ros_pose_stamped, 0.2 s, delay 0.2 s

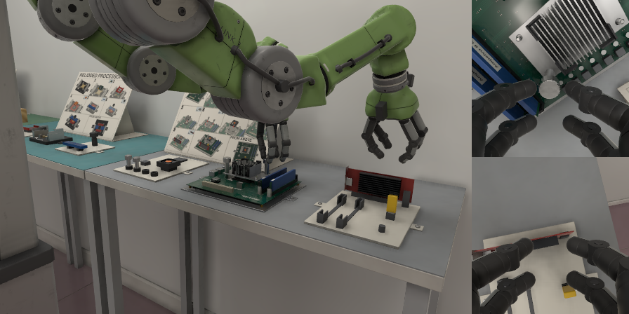R 569 -337 1020, 42 -7 -90, -17 -99 0, 30, tips 18 -23 147, 18 23 147, -18 23 147, -18 -23 147. L 577 -40 960, 5 -5 -100, 64 77 0, 25, tips 19 20 147, 18 -21 147, -18 -20 146, -18 20 146. Base. Camera -232 -488 1192, 79 56 -25, 58 -82 1
right_pose: {position: {x: 0.5686, y: -0.3372, z: 1.0198}, orientation: {x: 0.972, y: -0.083, z: 0.217, w: 0.018}}
right_gripper: {position: 0.0296}
right_thumb: {thumb_x: 0.0184, thumb_y: -0.0226, thumb_z: 0.1465}
right_index: {index_x: 0.0184, index_y: 0.0229, index_z: 0.1468}
right_middle: {middle_x: -0.0184, middle_y: 0.0231, middle_z: 0.1469}
right_ring: {ring_x: -0.0184, ring_y: -0.0232, ring_z: 0.1468}
left_pose: {position: {x: 0.5774, y: -0.0405, z: 0.9598}, orientation: {x: 0.341, y: 0.939, z: -0.012, w: 0.032}}
left_gripper: {position: 0.0251}
left_thumb: {thumb_x: 0.0188, thumb_y: 0.0204, thumb_z: 0.1467}
left_index: {index_x: 0.0184, index_y: -0.0207, index_z: 0.1466}
left_middle: {middle_x: -0.0184, middle_y: -0.0204, middle_z: 0.1462}
left_ring: {ring_x: -0.0184, ring_y: 0.0204, ring_z: 0.1463}
base: {forward: 0.0000, left: 0.0000, turn_left: 0.000}

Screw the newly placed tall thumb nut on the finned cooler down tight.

right_gripper: {position: 0.0299}
right_thumb: {thumb_x: 0.0184, thumb_y: -0.0233, thumb_z: 0.1464}
right_index: {index_x: 0.0184, index_y: 0.0236, index_z: 0.1472}
right_middle: {middle_x: -0.0184, middle_y: 0.0235, middle_z: 0.1470}
right_ring: {ring_x: -0.0184, ring_y: -0.0236, ring_z: 0.1469}
left_pose: {position: {x: 0.5802, y: -0.0248, z: 0.9587}, orientation: {x: -0.136, y: 0.990, z: 0.005, w: 0.034}}
left_gripper: {position: 0.0150}
left_thumb: {thumb_x: 0.0188, thumb_y: 0.0154, thumb_z: 0.1467}
left_index: {index_x: 0.0184, index_y: -0.0157, index_z: 0.1466}
left_middle: {middle_x: -0.0184, middle_y: -0.0164, middle_z: 0.1462}
left_ring: {ring_x: -0.0184, ring_y: 0.0164, ring_z: 0.1463}
base: {forward: 0.0001, left: 0.0001, turn_left: 0.000}
